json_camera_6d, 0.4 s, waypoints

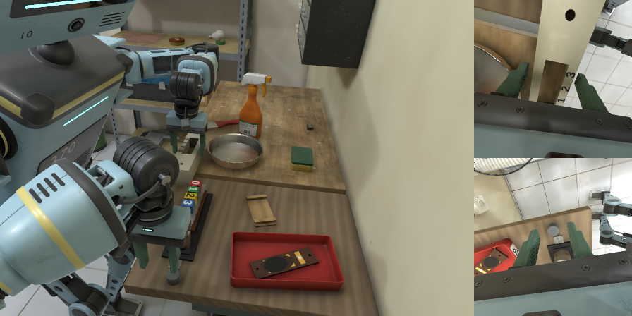R -139 186 551, -5 84 54, -99 -11 8, 44. L -149 -24 955, -5 84 54, -99 -11 9, 74. Base. Camera 563, 4 -84 -55
{"right": {"position": [-0.139, 0.186, 0.551], "rotation": [-0.128, 0.535, -0.835, -0.991, -0.112, 0.080], "gripper": 0.044}, "left": {"position": [-0.149, -0.024, 0.955], "rotation": [-0.132, 0.535, -0.834, -0.990, -0.110, 0.087], "gripper": 0.074}, "base": [0.000, 0.000, 0.000]}

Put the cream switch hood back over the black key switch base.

{"right": {"position": [-0.139, 0.186, 0.551], "rotation": [-0.128, 0.535, -0.835, -0.990, -0.112, 0.080], "gripper": 0.044}, "left": {"position": [-0.150, -0.005, 0.967], "rotation": [-0.133, 0.534, -0.835, -0.990, -0.110, 0.087], "gripper": 0.074}, "base": [0.000, 0.000, 0.000]}
